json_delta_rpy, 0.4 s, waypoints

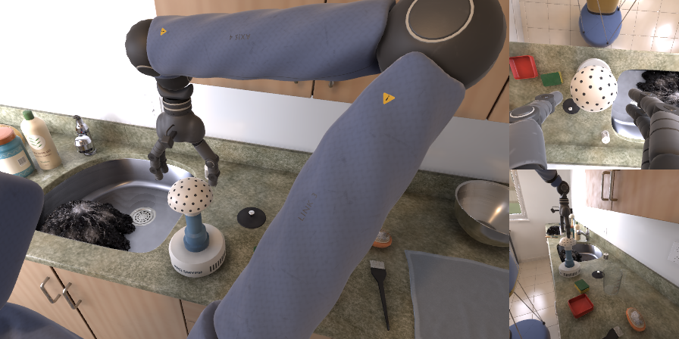R 546 -44 1243, -1 0 -100, 0 100 0, 115, tips 0 -68 180, 15 70 181, -15 70 181. Camera -21 -344 1748, 77 17 -62, 24 -97 2

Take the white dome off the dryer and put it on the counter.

{"arm": {"position": {"x": 3.9, "y": 1.1, "z": 0.0}, "rotation": {"roll": 0.1, "pitch": -0.4, "yaw": 0.0}, "grip": 0.89, "thumb": {"thumb_x": 0.0, "thumb_y": -12.0, "thumb_z": -3.0}, "index": {"index_x": 0.0, "index_y": 8.0, "index_z": -2.0}, "middle": {"middle_x": 0.0, "middle_y": 8.0, "middle_z": -2.0}}}
